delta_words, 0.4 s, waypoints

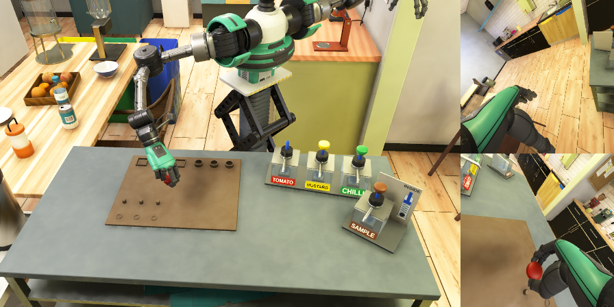R -215 869 920, -1 100 -1, 64 0 -77, 29, tips 13 23 124, 26 66 125, 8 67 125, -10 43 56, -22 41 51. L 676 521 1492, 0 100 0, -65 0 76, 96, tips 15 12 123, 21 -106 124, 4 -106 125, -13 -107 122, -28 -104 102. Base. Camera 985, -1 64 77, 100 1 0

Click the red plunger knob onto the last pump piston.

R right 104 up 22 away 29 ccw 23 close 15t509544480i495477491m498479490r500500500l501499501 L right 0 B500500500
